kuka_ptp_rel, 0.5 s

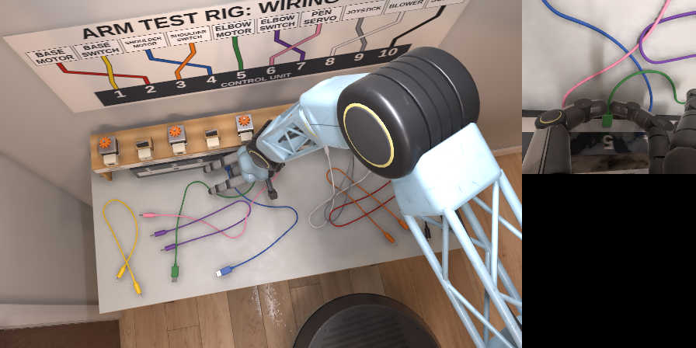R joints -15 66 7 97 -19 8 -54, 713 252 26, 14 10 -98, 0 99 11, 2, tips 0 -15 159, 30 125 157, 0 10 161, -30 124 157. Torso joints 766. Base. Camera 362 338 1157, 28 -8 -96, -27 -96 0

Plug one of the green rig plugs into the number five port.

PTP_REL {A1 0.30, A2 0.22, A3 0.38, A4 -1.04, A5 -0.06, A6 0.93, A7 -0.20}
GRIP(0.0)
SET_thumb({thumb_x 0.0, thumb_y 1.9, thumb_z -2.0})
SET_index({index_x 0.0, index_y -14.0, index_z 11.1})
SET_middle({middle_x 0.0, middle_y -4.6, middle_z -2.5})
SET_ring({ring_x 0.0, ring_y -14.0, ring_z 11.1})
